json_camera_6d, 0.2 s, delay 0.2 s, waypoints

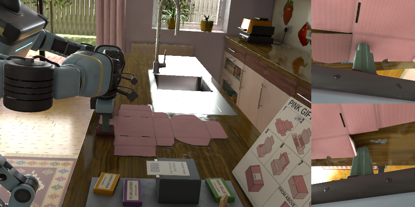R -158 75 1085, -7 83 55, 4 55 -83, 0. L -170 42 1291, -5 100 6, 5 6 -100, 0. Base. Camera 1270, 7 -95 -32
{"right": {"position": [-0.158, 0.075, 1.085], "rotation": [0.997, 0.037, 0.072, 0.040, 0.550, -0.834], "gripper": 0.000}, "left": {"position": [-0.170, 0.042, 1.291], "rotation": [0.998, 0.048, 0.052, 0.048, 0.064, -0.997], "gripper": 0.000}, "base": [0.000, 0.000, 0.000]}

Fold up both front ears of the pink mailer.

{"right": {"position": [-0.161, 0.063, 1.140], "rotation": [0.997, 0.046, 0.060, 0.026, 0.542, -0.840], "gripper": 0.000}, "left": {"position": [-0.171, 0.046, 1.292], "rotation": [0.997, 0.051, 0.052, 0.049, 0.063, -0.997], "gripper": 0.000}, "base": [0.000, 0.001, 0.000]}
